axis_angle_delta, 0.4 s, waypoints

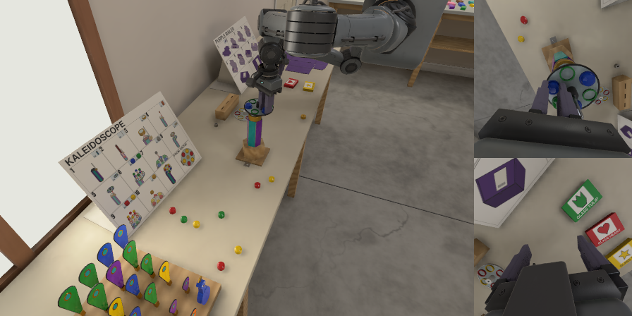R 479 -204 93, 16 -10 -98, -56 -83 -1, 94. L 355 302 220, 0 0 -100, 86 -51 1, 20. Base. Camera 105 1159 778, 29 -68 -67, -92 -38 -1

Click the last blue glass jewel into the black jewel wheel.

right position: 0.0 0.0 0.0
left position: -0.1 0.0 -0.1; rotation: 0.93 0.30 0.19 0.6; gripper: 3.5
base: 0.0 0.0 0.0
